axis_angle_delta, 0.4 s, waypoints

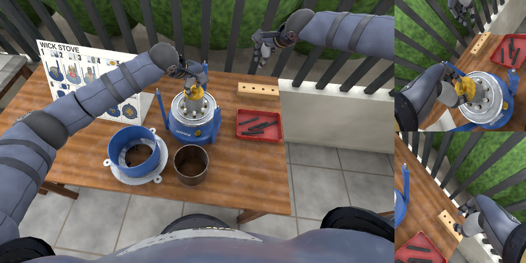R 669 -280 253, 0 0 -100, 99 13 0, 12, tips 15 28 124, 15 66 126, 6 44 74, -10 40 66, -21 39 59. L 581 -35 227, 1 0 -100, -79 61 -1, 21, tips 15 -22 124, 15 -72 125, 7 -44 68, -10 -40 61, -22 -40 55. Base. Head -5 60. Camera 116 -6 737, 50 -4 -87, -9 -100 0

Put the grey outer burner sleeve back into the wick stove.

right position: 0.0 0.0 0.0; gripper: 1.1; thumb: 0.0 -0.1 0.0; index: -0.1 0.0 0.0; middle: 0.0 0.0 0.0; ring: 0.0 0.0 0.0; little: 0.0 0.0 0.0
left position: -2.0 0.3 2.7; rotation: -0.01 -0.01 -1.00 2.9; gripper: 4.4; thumb: -0.1 2.3 0.2; index: 0.0 -1.9 0.2; middle: -0.1 0.1 0.6; ring: 0.0 0.0 0.3; little: 0.1 0.1 0.4
base: 0.0 0.0 0.0
head: 0.1 -0.1
